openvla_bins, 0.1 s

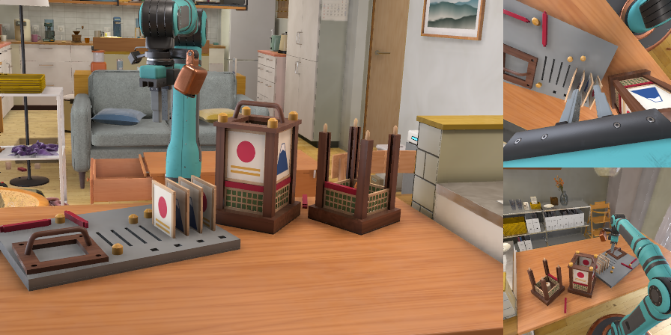R -214 -122 1495, -2 97 24, 39 -21 90, 25. Camera 519, 3 -97 -24

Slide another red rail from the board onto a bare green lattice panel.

111 136 123 128 139 130 58
